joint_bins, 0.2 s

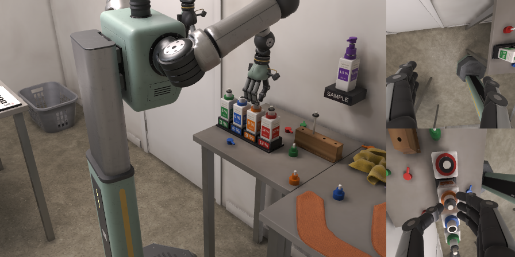R joints 115 8 -123 96 -60 28 -14, 496 -29 1033, -11 -2 -99, -98 -18 11, 25, tips 0 -22 145, 23 20 146, 0 20 147, -23 20 146. L joints -16 128 14 114 -68 31 -140, 442 428 1157, 0 0 -100, 0 -100 0, 126, tips 0 76 145, 23 -74 147, 0 -74 147, -23 -74 147. Torso joints 812. Base. Camera -411 -1212 1720, 41 78 -48, 88 -48 -3

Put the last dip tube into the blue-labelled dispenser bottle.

133 130 129 128 125 133 125 50 128 128 128 128 128 128 128 128 128 128 128 128 128 128 128 128 128 128 128 255 128 128 128 128 128 128 128 128 128 128 128 128 128 128 128 128
